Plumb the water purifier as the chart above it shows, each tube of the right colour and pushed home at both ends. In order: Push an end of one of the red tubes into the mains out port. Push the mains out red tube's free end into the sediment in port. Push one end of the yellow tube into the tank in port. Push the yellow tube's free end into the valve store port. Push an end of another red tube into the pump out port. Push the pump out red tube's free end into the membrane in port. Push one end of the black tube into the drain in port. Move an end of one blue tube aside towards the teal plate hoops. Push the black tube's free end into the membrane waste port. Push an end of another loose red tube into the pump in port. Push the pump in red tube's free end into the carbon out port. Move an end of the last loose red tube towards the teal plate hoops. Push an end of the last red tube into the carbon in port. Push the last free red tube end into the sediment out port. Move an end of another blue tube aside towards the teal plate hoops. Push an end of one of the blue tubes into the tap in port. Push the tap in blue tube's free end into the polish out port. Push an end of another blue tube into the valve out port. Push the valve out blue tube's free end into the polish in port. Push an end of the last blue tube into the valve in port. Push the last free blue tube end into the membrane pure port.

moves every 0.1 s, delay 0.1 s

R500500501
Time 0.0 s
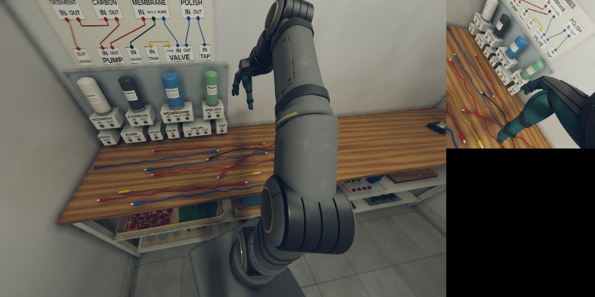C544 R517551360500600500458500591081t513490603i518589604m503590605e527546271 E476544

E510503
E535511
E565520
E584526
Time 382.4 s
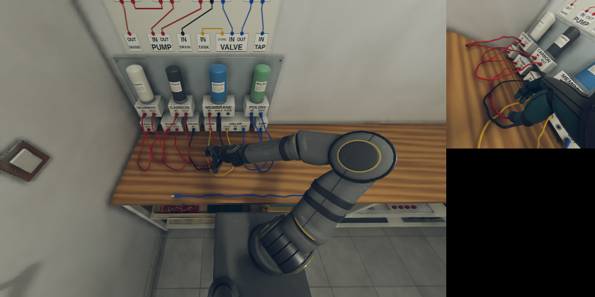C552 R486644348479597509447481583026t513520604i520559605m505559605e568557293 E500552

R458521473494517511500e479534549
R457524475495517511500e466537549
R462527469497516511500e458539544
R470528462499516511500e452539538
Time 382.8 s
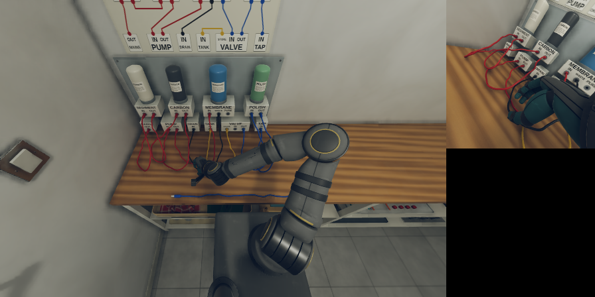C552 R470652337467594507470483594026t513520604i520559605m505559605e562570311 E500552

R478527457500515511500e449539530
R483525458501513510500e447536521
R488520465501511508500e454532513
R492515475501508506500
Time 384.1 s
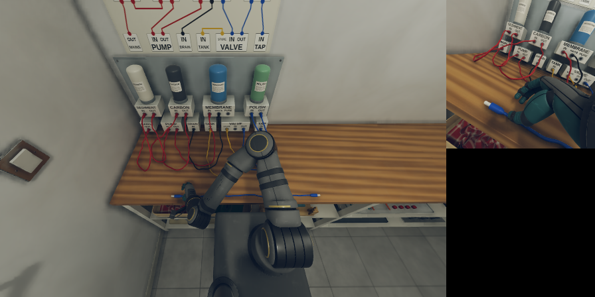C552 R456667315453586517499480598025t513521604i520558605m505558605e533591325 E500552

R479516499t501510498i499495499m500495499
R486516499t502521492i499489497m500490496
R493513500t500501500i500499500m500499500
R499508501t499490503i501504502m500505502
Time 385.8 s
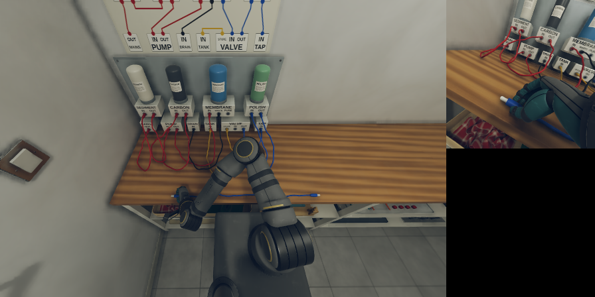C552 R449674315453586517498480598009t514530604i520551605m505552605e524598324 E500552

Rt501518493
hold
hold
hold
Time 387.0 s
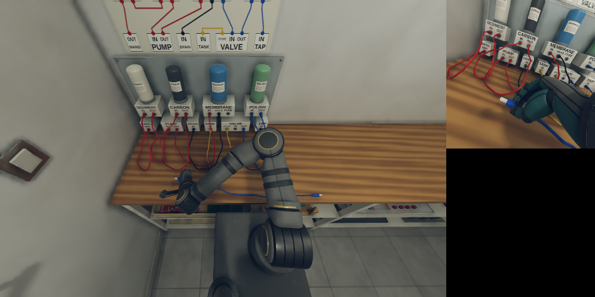C552 R456652329455586524522485596009t514530603i520550605m506552605e537588324 E500552

R520451538497520502500t501516495i498493498m499492497e521484493
R521452538497521502500t501518493i498491497m499491496e518488494
R525456538497521502500t502519493m499490496
R529462538498521502500
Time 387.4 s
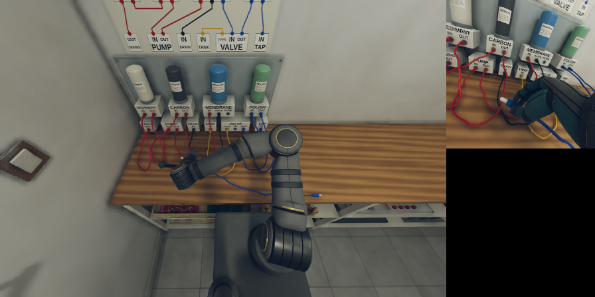C552 R464634343461586531547490588008t514530604i520550605m505552605e546582322 E500552

R534471537498522503500
R539479536498522504500
R543488535499522504500
R546494534499522504500e518491491
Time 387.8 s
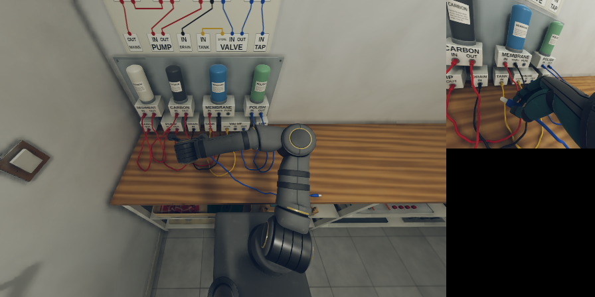C552 R477624357467586538570495572008t514530604i520550605m505552605e553579319 E500552

R548498533499523504500t501515494i498492498m500491496
R549499533499522504500t501512495i499494498m500493496
R549500533499522503500
R549500533499522503500m500493497
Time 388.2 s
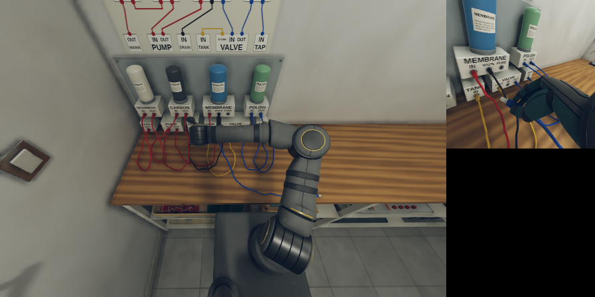C552 R495623370474585546587500549009t514530604i520550605m505552605e560577317 E500552

R548500533499522504500e511507499
R548501533499522504500e510509501
R548503534499522504500e507511503
R545509533499521504500t501515494i498493497m500492496
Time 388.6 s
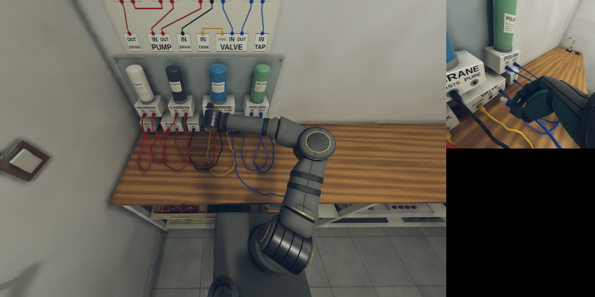C552 R513623383484585550597505522009t514530604i520550605m505552605e565579316 E500552

R532527527500516505500t501517493i498492497m500491495
R516546520500510505500t501519492i498491497m500490495
R503558513500504505500
R496560510500501505500e497530512
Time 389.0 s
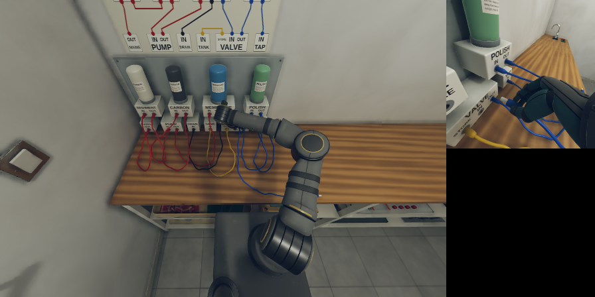C552 R523635393488585552599512503008t514530603i520550605m505551605e565585318 E500552

R494555511500500504500e495530511
R494547515500500504500e492528510
R497535519
R499524522
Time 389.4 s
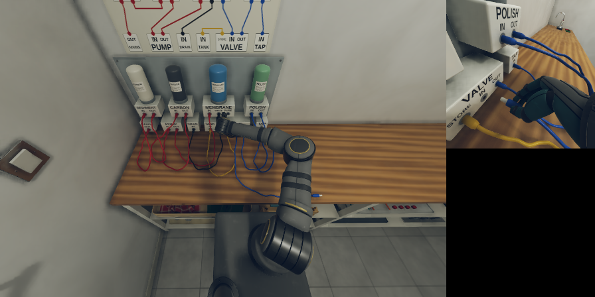C552 R521655398484584552599517503008t514530603i520550605m506551605e563596323 E500552

R500516523
R500512520
R500507513
Rt501515494i499492498m499492497
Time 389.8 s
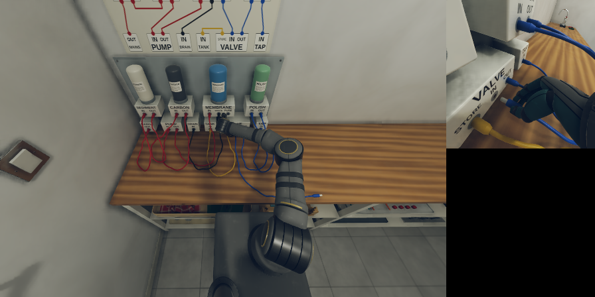C552 R521662405484584552598517503008t514530603i520550605m506551605e558601325 E500552

Rt500512495i499494498m499494497
Rt500512496
Rm500493497
R501499500
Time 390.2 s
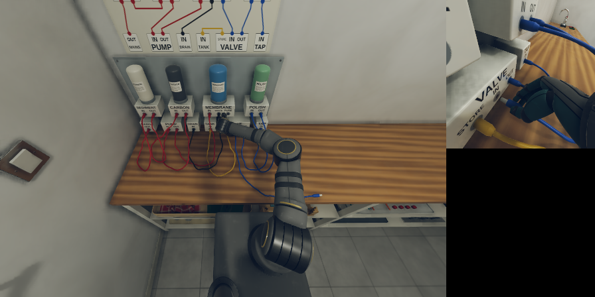C552 R521662406484584552598517503009t514530604i520550605m505552605e557602326 E500552

R501499503501500500500
R501499505
R501500506
R501500506
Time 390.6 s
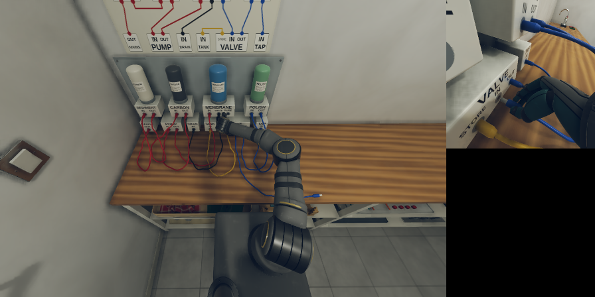C552 R521662408484583553598517503009t514529604i519550605m505552605e557602326 E500552

R500500506
R501499505
hold
hold
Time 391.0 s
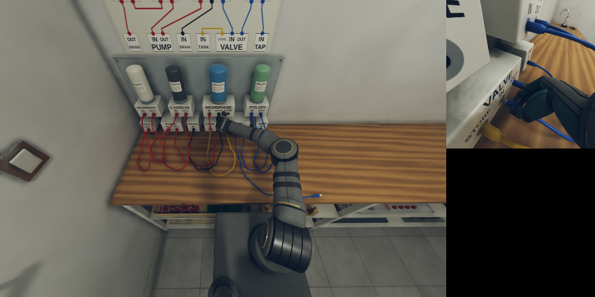C552 R521662410484584553598517503009t513529604i519550605m505552605e555603326 E500552

hold
R500500503t502517493i499493497m500492496
R500500505t502518493m500491496
R500500506i499492498
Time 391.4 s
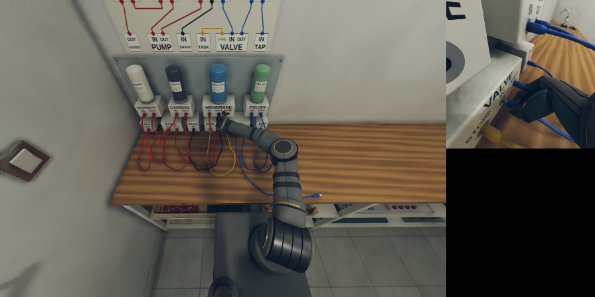C552 R521662410484584553598517503009t513530604i519550605m505552605e555603326 E500552

R500500506t503521491i499491497m499489495
R500501506t503523490i499489497m499488495
R499501505t503525488i498488496m499487494
hold
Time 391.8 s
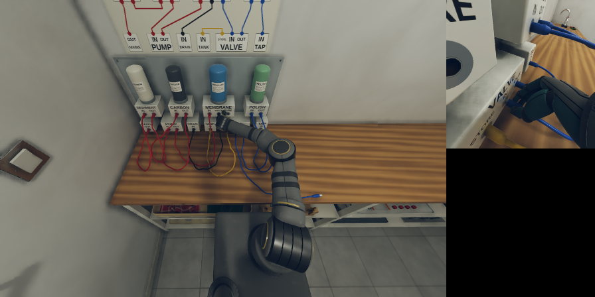C552 R521662412484584552598517503008t513530604i520550605m505552605e553603327 E500552

Rt504525488
Ri498488495
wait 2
R500500501t502513495i499494498m500493497
R500499499t500501500i500500501m500499500
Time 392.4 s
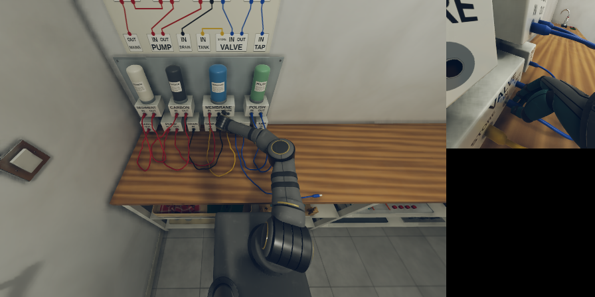C552 R521662412484584553598517503008t513531603i520550605m505552605e553603327 E500552

R500500495t500499500i500501500m500501500
R500502491500501500500t500499500i500501500m500501500
R501503488t499498499i500502499m500502499
R501503487t499498500i499502500m500502500
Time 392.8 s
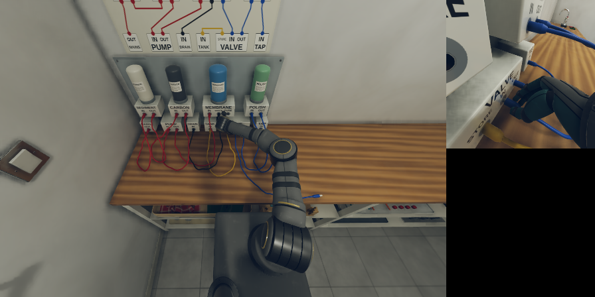C552 R521662409484583553599517502012t513528604i520552606m505554606e554603326 E500552

R501503487t499496500i499504500m500503500
R501503488500501500500m500501500
Rt500497500
R501500497
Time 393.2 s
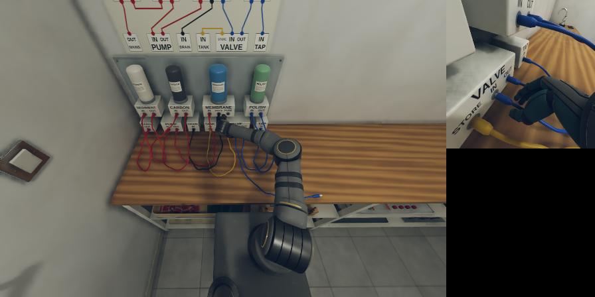C552 R521663405485583553599517502019t512525604i519556606m505556605e557602326 E500552

Ri501500500
Rt500499501
hold
Rt500501501i500496500m500497500
Rt501505500i500494500m500495500
Rt501506500i500493500
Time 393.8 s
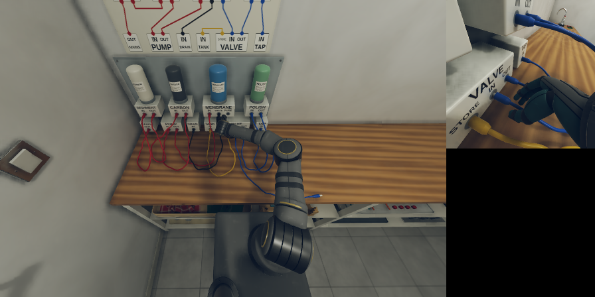C552 R521663405485583553599517501019t512523605i520555606m505554605e557602325 E500552

Rt500506500i500494500m500495500
Rt500505500m500495500
Rt501513495i499492497m500494497
Rt500502500i500499500m500498500
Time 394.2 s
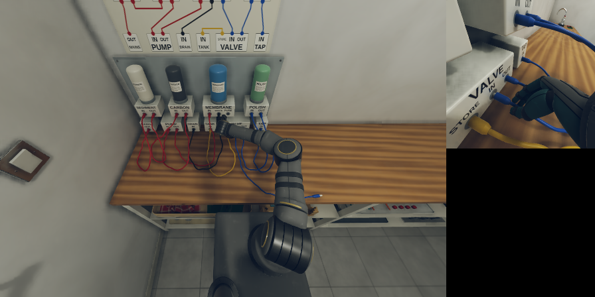C552 R521663405485583553599517501006t513530605i520548606m505548605e557602325 E500552

R500499503i500499499
R500499506t500504499i499497499m500499500
R499499509t501512496i498492498m500495498
R499499510t502514495i499492498m500494498
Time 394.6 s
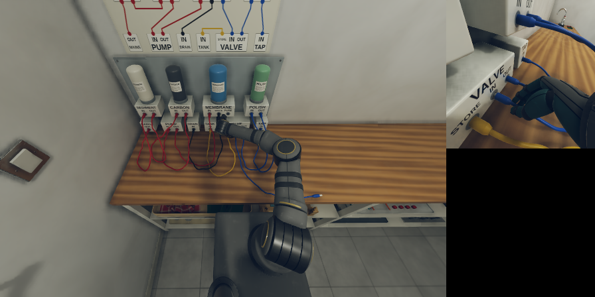C552 R521663406485584553599517501003t512531604i520547605m505547605e557602326 E500552

R498500511t502511496i499493498m500496498
R499501513t501509497i500495498m500497499
R498502513t501507498m500498500
R498501512t501506499i500496499m500499500
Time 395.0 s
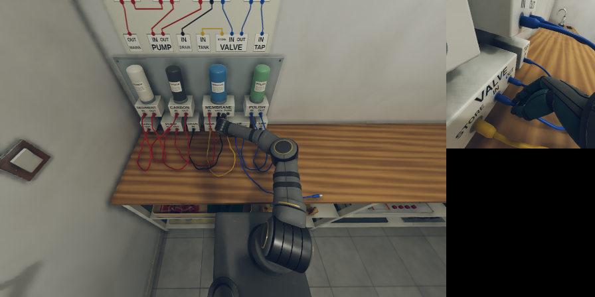C552 R521663408485584553599517501002t512531604i519546605m506545604e555603327 E500552

R497501512t501505499i500497500
Rt501504499m500500499
Ri501497499
Rt501504499
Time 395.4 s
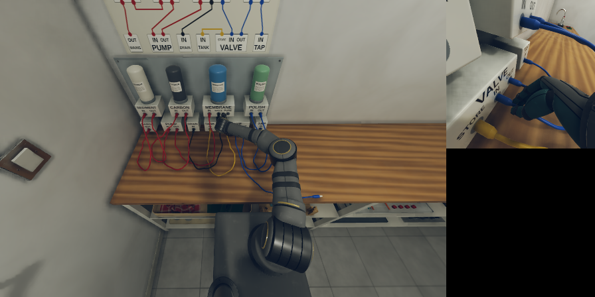C552 R520663409486584553599517500003t512530605i518546606m506546605e554603328 E500552

Rt501504499
hold
R498501510m500500501
R499500505t501500500i501501500m500503501e503503500
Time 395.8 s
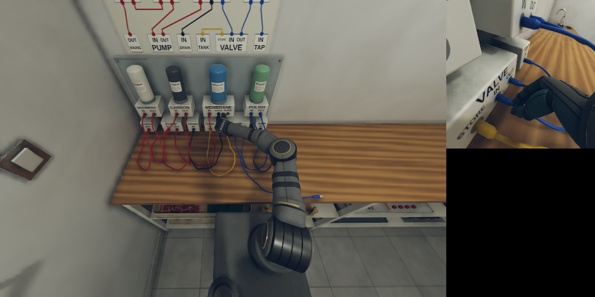C552 R520663409486584552599517500003t512531605i518546605m506546604e553603328 E500552

R500499500t501494500i502507501m500508501
R500499499t501490500i501511500m500512500
R500498499i501512500
R501491497i501511500
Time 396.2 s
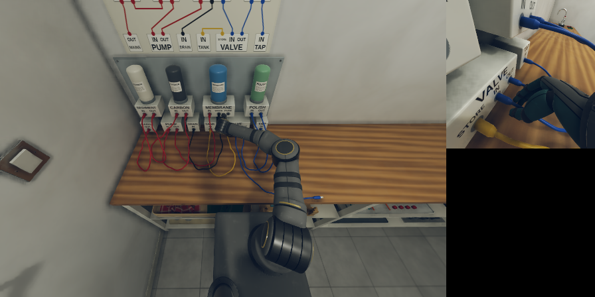C552 R521663407485583553599517501017t512524605i519553605m506555605e556603326 E500552

R502482493i501505500
R505471488499498500500i500501500
R508463483497496499500t500499500i500499500
R511459478495493498500
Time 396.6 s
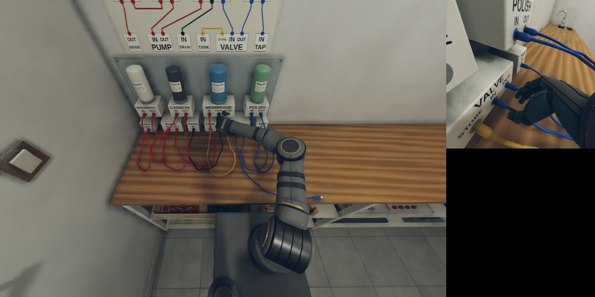C552 R522655404484584552599517503026t513521605i520560605m506558605e559599325 E500552

R513456474494491497500i500499500e527474483
R514455472494489497500
R514456472494489497500
R513459474494490497500
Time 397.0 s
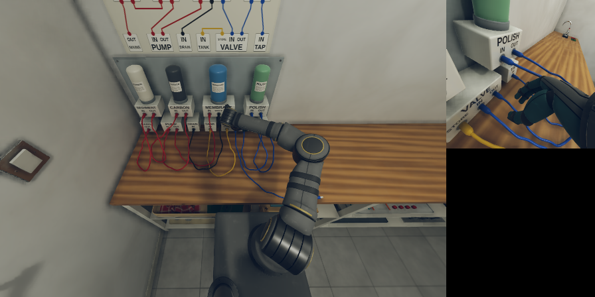C552 R526639394481588545598514513026t512520605i520559605m506559605e568589319 E500552

R511463477494491497500
R509471482495493498500
R507479487497494498500
R504489493498497499500
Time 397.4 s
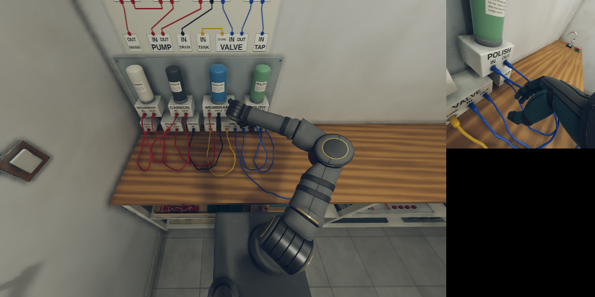C552 R530627386480591537597512523026t512520605i520559605m506559605e575581311 E500552

hold
hold
hold
hold
hold
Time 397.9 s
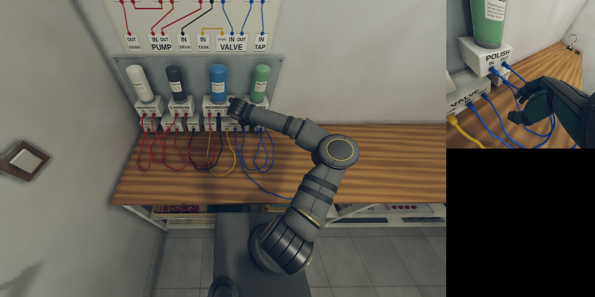C552 R530625384480591535596511525026t512520605i520559605m506559605e576579310 E500552

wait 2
B500504500
B500513500
B500521500
B500520500
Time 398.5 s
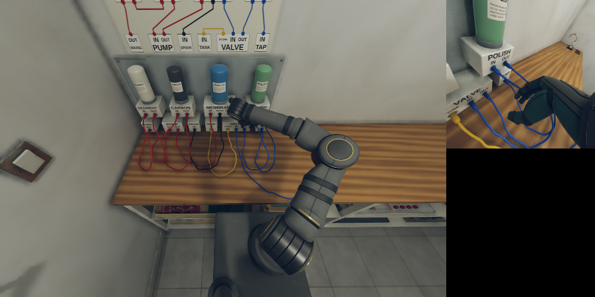C552 R530625384480591535596512525026t512520605i520559605m506559605e577579310 E500552

hold
hold
hold
hold
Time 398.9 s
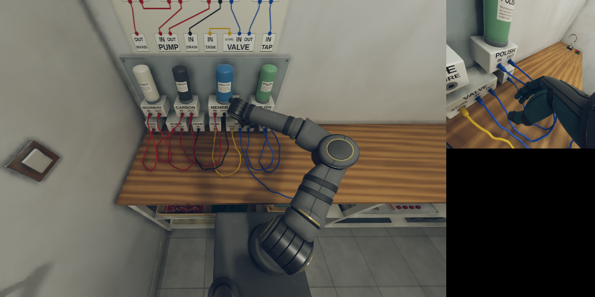C552 R531625384480591535596512525026t512520605i520559605m506559605e576579310 E500552

hold
hold
hold
R509503496499497498500
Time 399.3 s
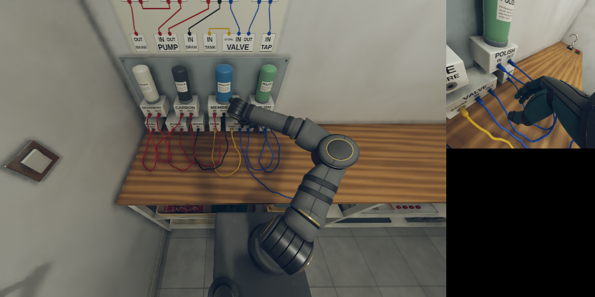C552 R530625384480591535596511525026t512520605i520559605m506559605e576579310 E500552

R519506491499494496500
R531510486498489493500
R539513482497486491500
R544515479496484489500e532501465
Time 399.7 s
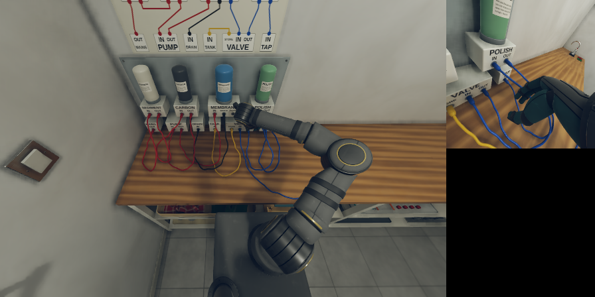C552 R538628381483593532594506534026t512520605i520559605m506559605e581579305 E500552

R547516478496484489500e532503461
R549517477496483489500e530503456
R549517477496483488500e526502454
R549517477496483488500e522503453
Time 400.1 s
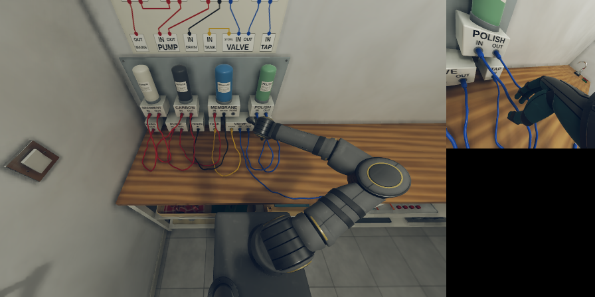C552 R556634372490596524584495553026t512520605i520559605m506559605e593579291 E500552

R548518477496483488500e518504452
R548518477496483489500e514504450
R547518476496483489500e510504449
R547517475496483488500e505504450
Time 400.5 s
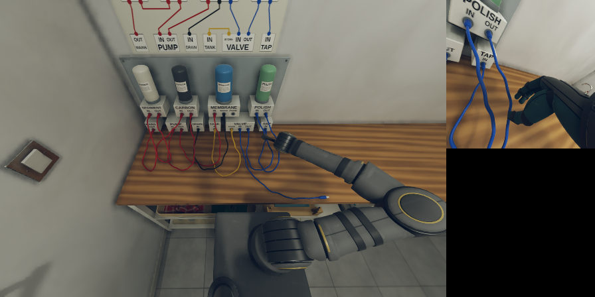C552 R575641364500598519569486571026t512520605i520559605m506559605e600581273 E500552

R546518473496483488500e501504451
R545517472496483488500e497503451
R543518470496483489500e493501453
R542518467496483488500e489499455
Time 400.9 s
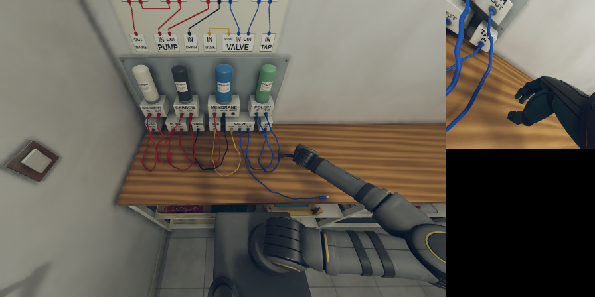C552 R592647353512598515549481585026t512520605i520559605m506559605e601582254 E500552

R539518463496483488500e485496456
R535517458496483488500e480494457
R531517453496483489500e475491459
R526517450496484490500e472490463
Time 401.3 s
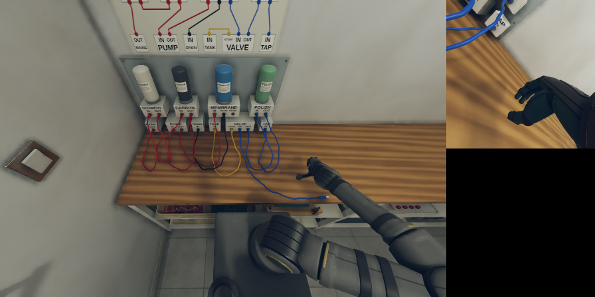C552 R607654339524596514525480595026t512520605i520559605m506559605e596581238 E500552

R524517450496485490500e472491468
R524519456498485490500
R524521463500486491500
R521520474501488493500
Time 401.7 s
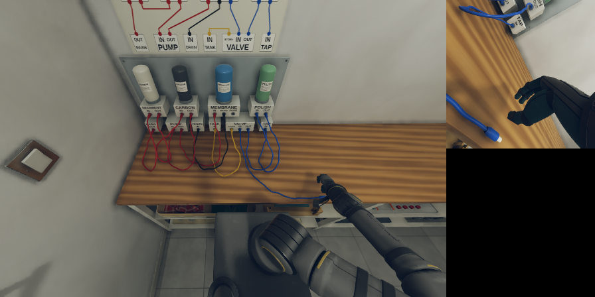C552 R617661321533593517503481598026t512520605i520559605m506559605e586579225 E500552

R516516483500491495500
R510510492500495497500
hold
hold
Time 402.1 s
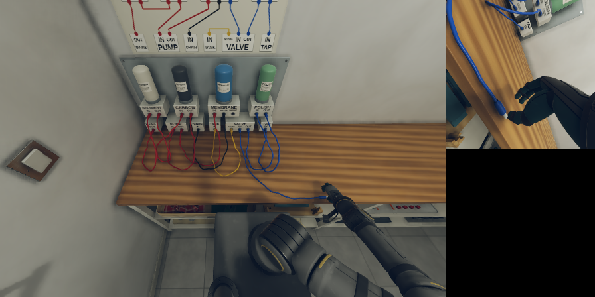C552 R622666315537590522491480598026t512520605i520559605m506559605e585582221 E500552

hold
hold
hold
hold
R500499502
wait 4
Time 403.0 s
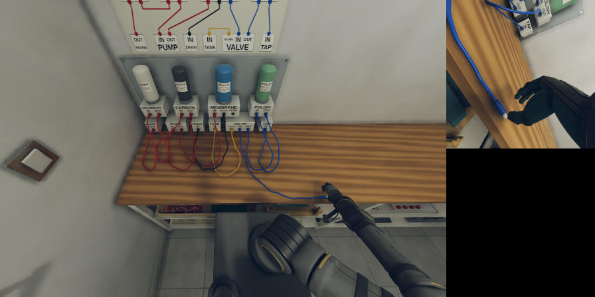C552 R623666315537590522492480598026t512520605i520559605m506559605e585582221 E500552

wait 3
R497506500t500502500e502505500
R494513500t501509498i500497499m500496499e503510497
R493517499t500502500i500498500m500498500
R494517500500501500500t501508498i500497499m500496499
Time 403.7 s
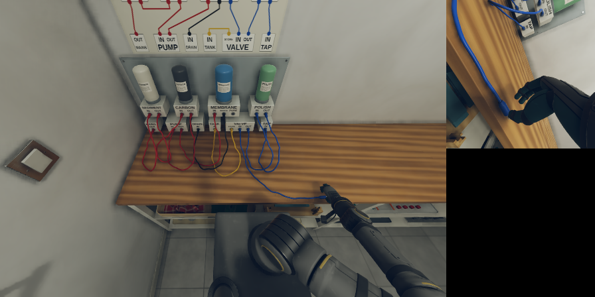C552 R621669315537590522492480598020t513524604i520557605m506557605e586584220 E500552

R497515500t500497501i500500501m500500501
R498512501
R500508501
hold
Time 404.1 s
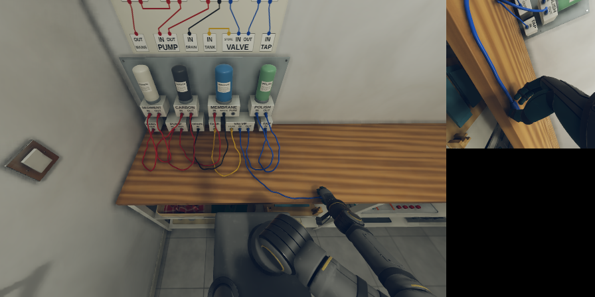C552 R620674315537590522492480598020t512524604i520557606m506556605e587589219 E500552

hold
R501502501t501496501
hold
Rt501500501i500496500m500496500
Rt501503501i500494500m500494500
Rt501504500i500494499
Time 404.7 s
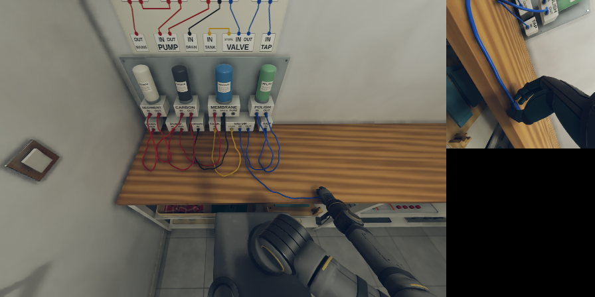C552 R620674315537590521492480598019t511525604i520556606m506556606e588589219 E500552

Rt501505500i500493500m500494500
Rt502501500i500498500m500498500
Rt502509498i499496499m499496498
Rt503517494i498492497m499492496
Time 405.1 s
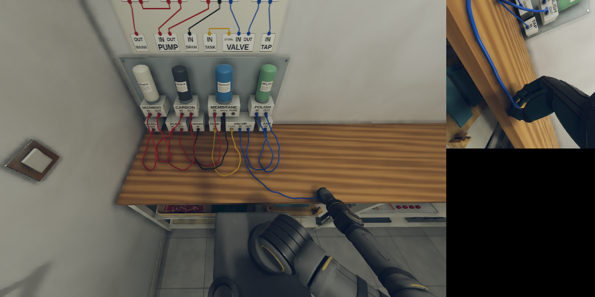C552 R620674315537590521492480598011t511527605i521551606m506550606e588589219 E500552

Rt504523490i498489495m499490494
Rt504522491
Rt504522491i498488495m499489495
Rm499490496
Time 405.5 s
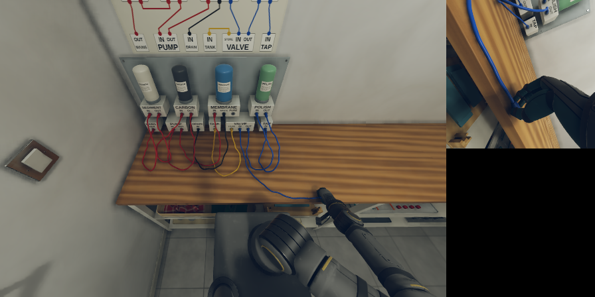C552 R620674315537590521492480598009t511529604i520550605m505550605e588590219 E500552

hold
hold
R499490503500499500500
R497479507500498500500
R492468517499494500500t504519493i498490497m500491496
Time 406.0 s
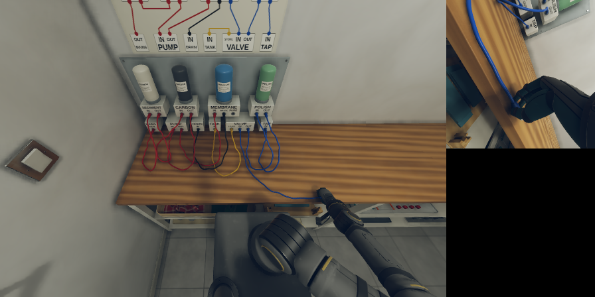C552 R620673315537590521492480598009t511529604i520550605m504549605e587589219 E500552

R487462527499489499500t503515495i498492497m501493497
R484457535498485499500i498491497
R483455538498484499500m500493497
R482455539498483499500
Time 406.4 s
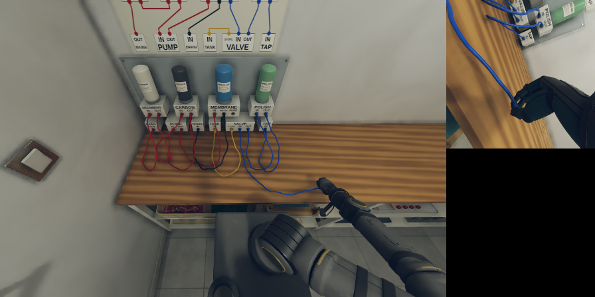C552 R616660323535590524480482596009t511528604i520550605m506549605e586575227 E500552

R482455540499483498500t503518494m499492497
R483455540499483498500t503520492i498490496m499491496e488470534
R483456539498483498500t504522491i498488496m499490496
R482456540498483499500
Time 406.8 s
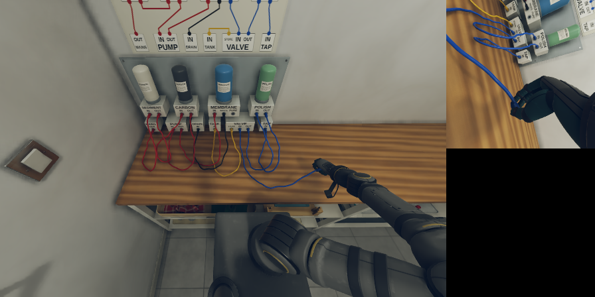C552 R609643338531590529460485590009t511529604i520550605m505549605e582562240 E500552

R480457540498483499500
R475461539499482499500m500490495
R468467539499482498500
R460477537499482498500
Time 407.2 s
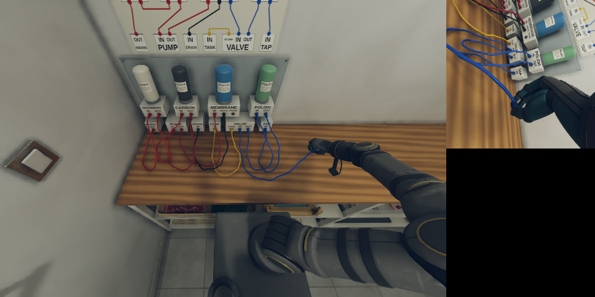C552 R601627352526591533440488579008t511529604i520550606m505549605e577555253 E500552

R453485534499482498500
R448494530500483498500
R446500527500483498500t502515495i498491497m500494497
R445504526500484498500
